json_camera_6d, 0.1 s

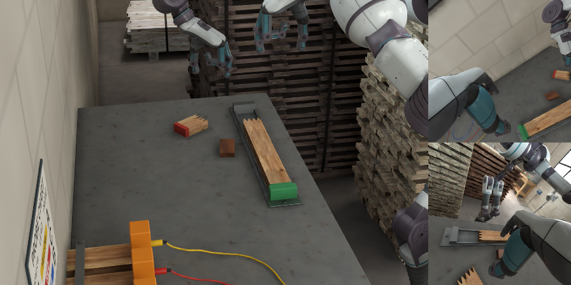R -8 -219 2022, 3 87 49, 93 15 -33, 52, tips 21 8 153, 21 107 155, 9 54 93. L 162 -238 1632, 2 88 48, 99 -9 13, 53, tips 21 -8 153, 21 -107 155, 9 -54 93. Base. Camera 985, -2 -88 -48
{"right": {"position": [-0.008, -0.219, 2.022], "rotation": [0.361, -0.467, 0.807, 0.932, 0.155, -0.328], "gripper": 0.052, "thumb": [0.021, 0.008, 0.153], "index": [0.021, 0.107, 0.155], "middle": [0.009, 0.054, 0.093]}, "left": {"position": [0.162, -0.238, 1.632], "rotation": [-0.156, -0.468, 0.870, 0.988, -0.088, 0.130], "gripper": 0.053, "thumb": [0.021, -0.008, 0.153], "index": [0.021, -0.107, 0.155], "middle": [0.009, -0.054, 0.093]}, "base": [0.000, 0.000, 0.000]}

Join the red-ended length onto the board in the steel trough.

{"right": {"position": [-0.039, -0.195, 2.043], "rotation": [0.509, -0.430, 0.746, 0.860, 0.231, -0.454], "gripper": 0.053, "thumb": [0.022, 0.008, 0.153], "index": [0.021, 0.108, 0.155], "middle": [0.009, 0.054, 0.093]}, "left": {"position": [0.161, -0.238, 1.632], "rotation": [-0.156, -0.469, 0.869, 0.988, -0.089, 0.129], "gripper": 0.053, "thumb": [0.021, -0.007, 0.153], "index": [0.021, -0.107, 0.155], "middle": [0.009, -0.054, 0.093]}, "base": [0.000, 0.000, 0.000]}
